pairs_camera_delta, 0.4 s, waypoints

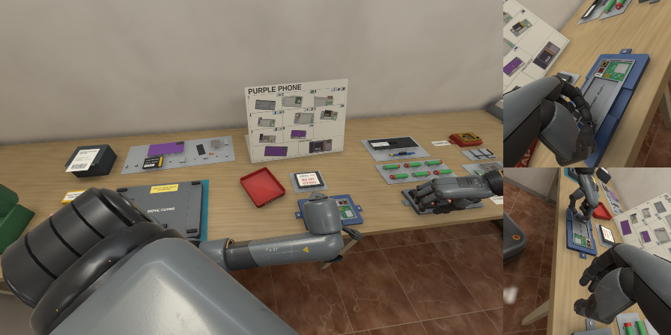R 531 121 565, 1 66 75, -93 -28 25, 21, tips 17 28 124, 25 66 125, 6 66 125, -14 66 121. L 218 165 632, 1 66 75, -41 69 -60, 0, tips 17 -34 107, 25 -54 109, 6 -45 65, -13 -41 58. Base. Head 36 49. Camera 606, 0 -66 -76

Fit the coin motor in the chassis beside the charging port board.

R: position x=+0 y=+0 z=+0 thumb thumb_x=+0 thumb_y=+1 thumb_z=+0 index index_x=+0 index_y=+0 index_z=+0 ring ring_x=+0 ring_y=+0 ring_z=+0 | L: position x=+1 y=+2 z=+4 thumb thumb_x=+1 thumb_y=-4 thumb_z=-1 index index_x=+0 index_y=+4 index_z=-2 middle middle_x=+0 middle_y=+0 middle_z=+0 ring ring_x=+0 ring_y=+0 ring_z=+0 | base forward=+0 left=+0 turn_left=+0.0 | head pan=-0.1 tilt=+0.0
